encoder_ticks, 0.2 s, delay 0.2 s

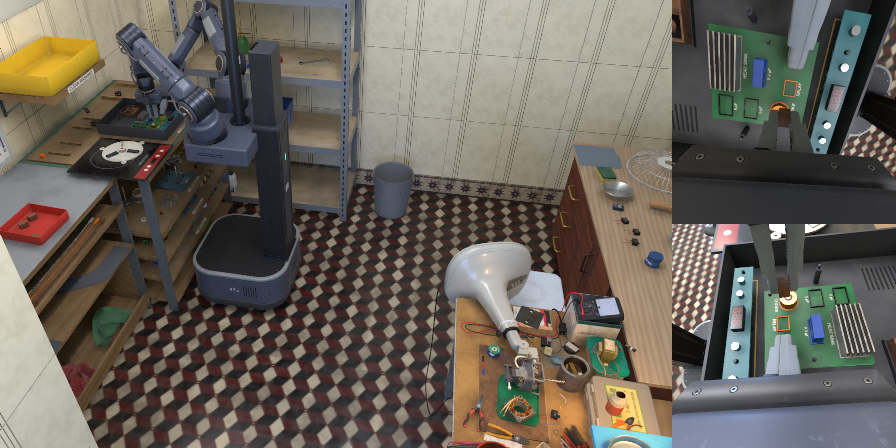R joints 43 50 26 107 7 38 -120, 413 -163 58, -1 73 -69, 100 2 0, 0. L joints -28 58 10 94 -33 41 -25, 416 -87 84, 1 -9 -100, -100 -7 0, 14. Torso joints 558. Base. Camera -837 2081 1316, 14 -77 -62, -98 -19 1
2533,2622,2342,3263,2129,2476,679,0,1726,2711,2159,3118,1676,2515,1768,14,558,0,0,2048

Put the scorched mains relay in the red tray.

2522,2628,2329,3265,2119,2458,686,0,1804,2591,2099,3221,1678,2498,1790,0,557,0,0,2048
